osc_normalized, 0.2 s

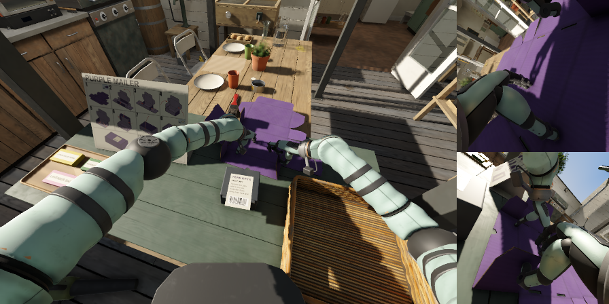R 524 -175 58, 11 29 -95, 69 67 28, 25, tips 13 14 90, 13 67 91, 5 37 63. L 620 -75 12, 9 6 -99, -65 76 -1, 81, tips 14 10 103, 17 -89 104, 5 -93 104. Base. Head 0 45. Camera 129 1 579, 63 0 -78, 0 -100 0

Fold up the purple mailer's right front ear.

[0.039, 0.125, -0.070, -0.058, 0.017, 0.003, 0.31, -0.004, -0.010, 0.000, 0.000, 0.000, 0.000, 0.000, 0.000, 0.000, -0.001, -0.002, 0.002, 0.000, 0.000, 0.000, -0.83, -0.002, 0.008, -0.006, 0.000, 0.000, 0.000, -0.005, 0.008, 0.002, 0.000, 0.000, 0.000, 0.000, 0.000]
